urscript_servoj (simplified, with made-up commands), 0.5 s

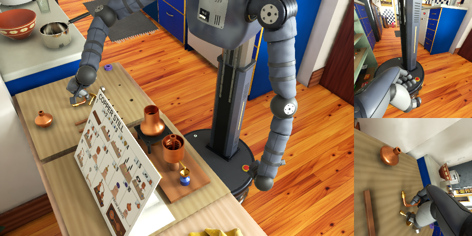R joints 58 38 -79 77 38 -107 101, 522 -360 883, -37 -13 -92, 34 -94 0, 10, tips 15 29 124, 16 65 126, 6 43 75, -10 40 66, -21 39 60. L joints 9 26 -38 27 70 -81 -119, 113 366 584, -58 21 -79, 33 94 1, 37, tips 15 -21 124, 21 -72 126, 4 -73 125, -13 -73 121, -28 -75 109. Torso joints 796. Base. Camera 1017 637 1758, -53 -48 -70, -67 74 0
right: servoj([1.0085, 0.6656, -1.3788, 1.3372, 0.6699, -1.8641, 1.7625])
right: rq_move(227)
right: set_thumb([0.015, 0.029, 0.124])
right: set_index([0.016, 0.065, 0.126])
right: set_middle([0.006, 0.043, 0.075])
right: set_ring([-0.010, 0.040, 0.066])
right: set_little([-0.021, 0.039, 0.060])
left: servoj([0.1556, 0.4584, -0.6662, 0.4650, 1.2231, -1.4074, -2.0854])
left: rq_move(157)
left: set_thumb([0.015, -0.021, 0.124])
left: set_index([0.021, -0.072, 0.126])
left: set_middle([0.004, -0.073, 0.125])
left: set_ring([-0.013, -0.073, 0.121])
left: set_little([-0.028, -0.075, 0.109])
set_torso([0.796])
set_base([0.000, 0.000, 0.0000])

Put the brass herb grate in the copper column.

right: servoj([0.9593, 0.6539, -1.3796, 1.2991, 0.6550, -1.8274, 1.7903])
left: servoj([0.1552, 0.4589, -0.6659, 0.4655, 1.2233, -1.4076, -2.0844])
left: rq_move(156)
left: set_thumb([0.015, -0.020, 0.124])
left: set_index([0.021, -0.073, 0.125])
set_base([0.000, 0.000, -0.0002])
